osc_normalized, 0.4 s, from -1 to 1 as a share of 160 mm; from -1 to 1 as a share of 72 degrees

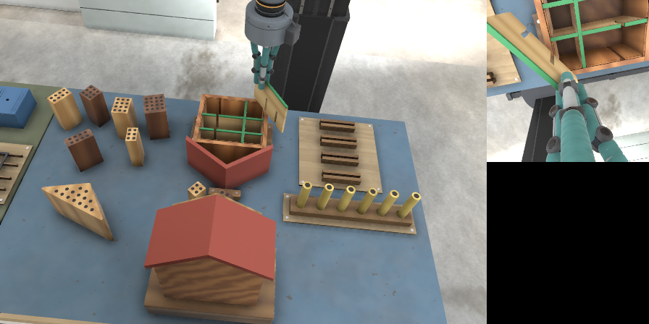R 441 -167 988, 2 1 -100, 53 -85 0, 10. Base. Camera 1177 -196 1666, -58 0 -81, -8 100 6

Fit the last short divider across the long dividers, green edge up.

[0.080, -0.557, -0.010, 0.010, -0.008, -0.370, 1.00, 0.000, 0.000, 0.000]
